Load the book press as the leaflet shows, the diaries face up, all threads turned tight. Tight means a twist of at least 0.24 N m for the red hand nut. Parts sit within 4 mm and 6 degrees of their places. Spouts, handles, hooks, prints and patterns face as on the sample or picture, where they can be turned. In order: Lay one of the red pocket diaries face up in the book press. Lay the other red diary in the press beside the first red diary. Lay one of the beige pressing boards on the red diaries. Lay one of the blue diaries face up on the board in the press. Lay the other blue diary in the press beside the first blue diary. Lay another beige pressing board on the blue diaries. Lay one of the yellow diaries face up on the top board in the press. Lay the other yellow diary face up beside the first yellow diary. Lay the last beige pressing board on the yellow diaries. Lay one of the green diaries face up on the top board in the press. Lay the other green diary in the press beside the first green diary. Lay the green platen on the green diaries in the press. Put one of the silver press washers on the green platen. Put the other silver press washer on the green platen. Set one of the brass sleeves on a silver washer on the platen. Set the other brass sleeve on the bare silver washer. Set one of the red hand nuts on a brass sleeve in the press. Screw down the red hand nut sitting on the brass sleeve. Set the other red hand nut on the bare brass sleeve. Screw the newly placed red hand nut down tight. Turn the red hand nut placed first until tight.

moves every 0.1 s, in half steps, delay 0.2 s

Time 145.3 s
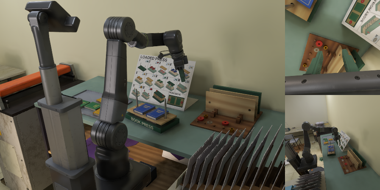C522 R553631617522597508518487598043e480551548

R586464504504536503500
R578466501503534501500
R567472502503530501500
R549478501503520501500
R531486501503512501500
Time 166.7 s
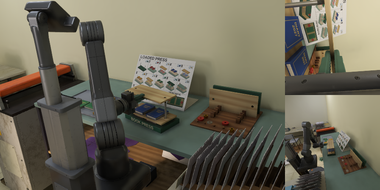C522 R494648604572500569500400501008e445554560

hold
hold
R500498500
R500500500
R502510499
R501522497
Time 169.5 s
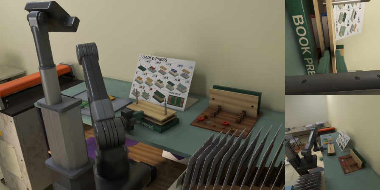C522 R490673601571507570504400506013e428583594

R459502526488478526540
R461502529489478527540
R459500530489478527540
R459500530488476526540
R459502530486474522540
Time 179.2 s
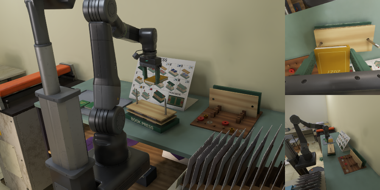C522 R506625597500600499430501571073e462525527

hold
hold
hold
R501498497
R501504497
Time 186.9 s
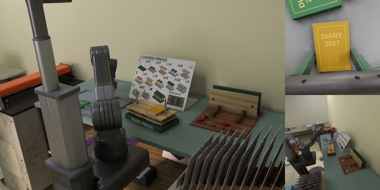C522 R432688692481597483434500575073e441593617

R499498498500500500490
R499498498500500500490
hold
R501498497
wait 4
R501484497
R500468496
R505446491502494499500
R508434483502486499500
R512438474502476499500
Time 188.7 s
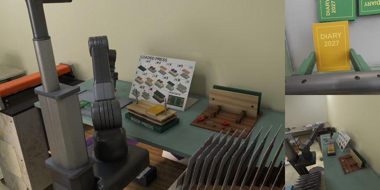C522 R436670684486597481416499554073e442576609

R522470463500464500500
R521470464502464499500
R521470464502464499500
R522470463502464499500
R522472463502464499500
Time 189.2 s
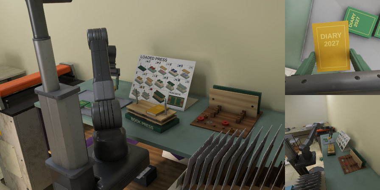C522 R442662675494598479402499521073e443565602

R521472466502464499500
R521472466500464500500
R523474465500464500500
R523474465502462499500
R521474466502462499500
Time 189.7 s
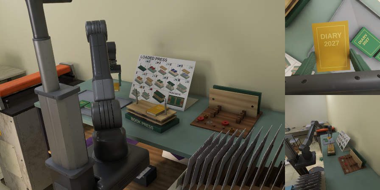C522 R448655666502598479401499486073e445556594

R521476466502464499500
R522478467502464499500
R524476467499464498500
R524476467499464498500
R521478466502464499500
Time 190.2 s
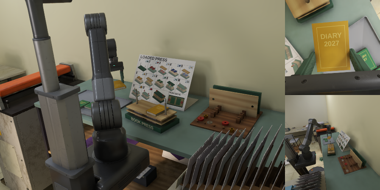C522 R454649657509598483412500452073e446547585

R522480467502464499500
R522480467499464498500
R525482468499464498500
R524482467500464500500
R524482467502464499500
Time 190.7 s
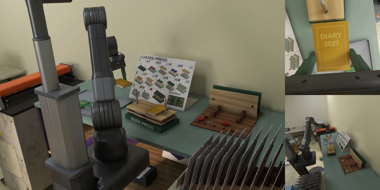C522 R461644649515598487434501425073e448540575

R523484469501464497500
R523486469499464498500
R523486469499464498500
R525488468501464497500
R526488470502464499500
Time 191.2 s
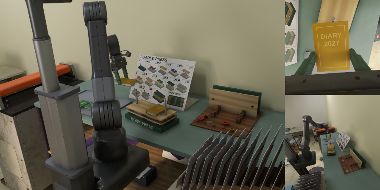C522 R466640641519598493461501408073e450535567

R526490470500464500500
R526492470499464498500
R526494470499464498500
R527496472501464497500
R527496472501464497500
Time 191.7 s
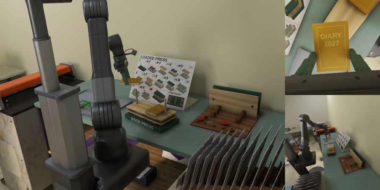C522 R474638633522598501499502400073e454529555

R527498472499462498500
R527502472499464498500
R527504474501464497500
R529506473501464497500
R529510473499464498500
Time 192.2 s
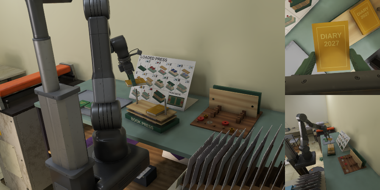C522 R481638626522597509534501406073e456526547

R528512476499464498500
R527514478501468497500
R524514480501472497500
R518512487499478498500
R514508491499486498500
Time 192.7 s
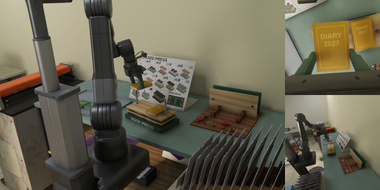C522 R488641620519597516561501420073e459525543

hold
hold
R499498498500500500500
hold
R501500497
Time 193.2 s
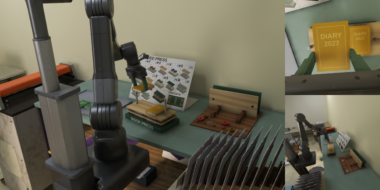C522 R491643618519597517570499428073e460525543

R501512497
R499528498
R500550500
R500568500
R499574498
R499570498
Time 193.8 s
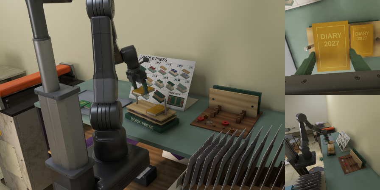C522 R491650618519597517570499428073e460526548

R499554498
R499538498
R499528498
R499524498501498502510
R501514497
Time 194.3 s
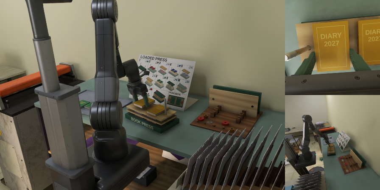C522 R491668618519597517570499428073e462533564

R501502497500500500500
hold
hold
hold
hold
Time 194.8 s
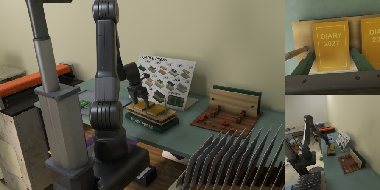C522 R491670618518597517570500429083e462534566

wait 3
R501500497
hold
hold
R500500500
hold
R499498498
R497486493
R492472488
R486450484502502499500
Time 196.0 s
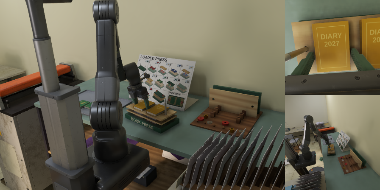C522 R491670618518597517570500429083e462533565

R484432481502506499500
R495430480504518503500
R509440487506530504460
R522458494509534505460
R527474501509536505460
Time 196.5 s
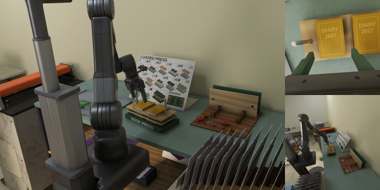C522 R488657614519597518565501424083e459527550

R530484503508536503500
R530488503508536503464
R530490503509536505500
R532490503509536505500
R530490503508536503500
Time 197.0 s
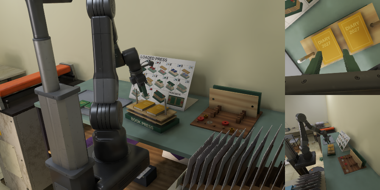C522 R495649614521596519536510407043e461526545

R530488503508536503500
R530488503508536503500
R532490503509536505500
R532490503509536505500
R530490503508538503500
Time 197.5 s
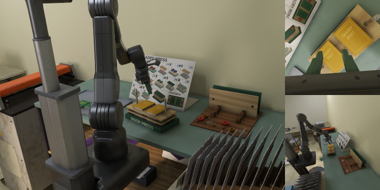C522 R505646616524595518498520402043e464526545

R530490503508536503500
R530490503509536505500
R530488503509536505500
R530488503508536503500
R532490503508536503500
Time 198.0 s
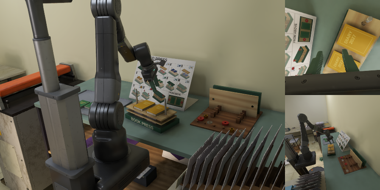C522 R514643617526595517463526411043e466526547

R530490503511536504500
R529490502511536504500
R529488502508536503500
R530488503508536503500
R530490503508536503500
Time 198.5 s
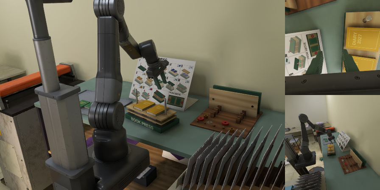C522 R522641618529594516434531432043e469527548

R529490502509536505500
R530488503509536505500
R531490501508536503500
R529490502510536502500
R530488503510536502500
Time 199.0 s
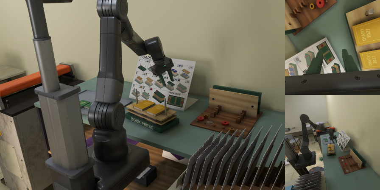C522 R530638619530595513415533458043e471528550

R530488503509536505500
R529490502509536505500
R529490502508536503500
R528488502508536503500
R528488502511536504500
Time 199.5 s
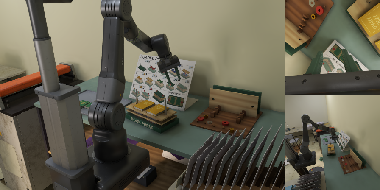C522 R539635620531595510405531496043e475530553

R529490502511536504500
R529490502508536503500
R529490502508536503500
R529488502510536502500
R529488502511536504500
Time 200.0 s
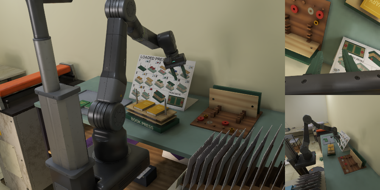C522 R548633622530595508409527532043e479532556

R528490502509536505500
R528490502508536503500
R529488504508536503500
R528488502510536502500
R529488502510536502500
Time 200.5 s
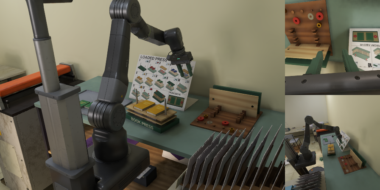C522 R555630623530595506423520561043e483533558

R529490502509536505500
R529490504509536505500
R528490502510536502500
R529488502510536502500
R528488502508534503500
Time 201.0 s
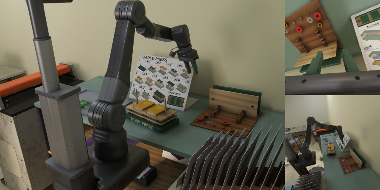C522 R563628624528596504448512585043e487536561

R528490502508534503500
R528490502511536504500
R528490502511536504500
R529488504510536502500
R528488502508536503500
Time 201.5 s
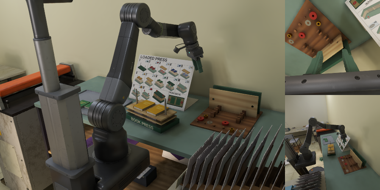C522 R573625625525597503484501599043e494540564

R528488502508536503500
R529488504510536502500
R529490504510536502500
R528490502508536503500
R528488502509536505500
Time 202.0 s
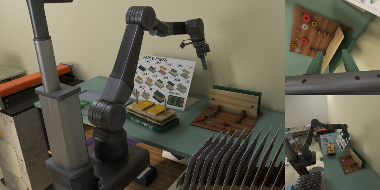C522 R581622627524597503519493598043e499544567

R529488504510536502500
R526490503510532502500
R521492501508528503500
R515492499505522502500
R509494500503514501500
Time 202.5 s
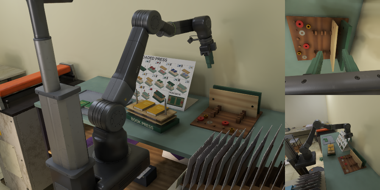C522 R589620628521598503550486586043e505548569

R503496501
R500498500
hold
hold
hold
hold
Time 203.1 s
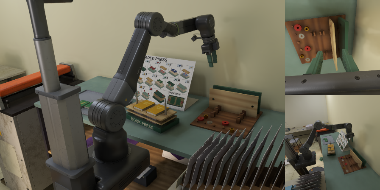C522 R591619628521598503557485581043e506550570

R497498499
R496496500
hold
R496498497
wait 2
R505508497
R514518493499500503500
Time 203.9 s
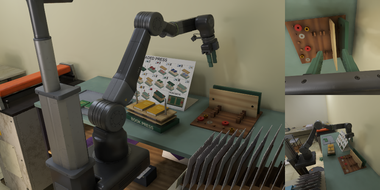C522 R590619628521598503557485581043e506549570

R530536488499500507500
R542550482500500509500
R552564480499500512500
R558570477498500514500
R561574476498500514500
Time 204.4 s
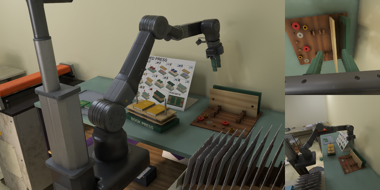C522 R598628625515599502558489581043e516558572

R560572476498498514500
R548566480499498512500
R535560486499500507500
R523554492500500504500
R513552494499500503500
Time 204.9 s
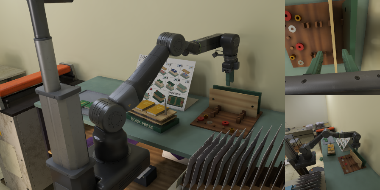C522 R614648620502600500558498581043e532579576

R505544496
R499532498
R497514499
R496502500
R496498500
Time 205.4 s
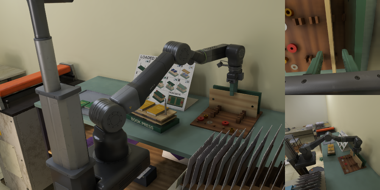C522 R617660619500600500558500581043e536586576

R496498502500500500460
R498498501500500500460
R497498499500500500460
hold
hold
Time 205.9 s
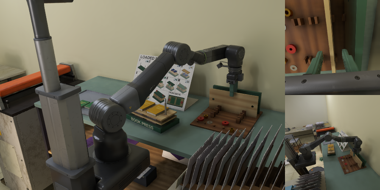C522 R617661619500600500558500581043e536586577

hold
hold
hold
R497498499500500500467
hold
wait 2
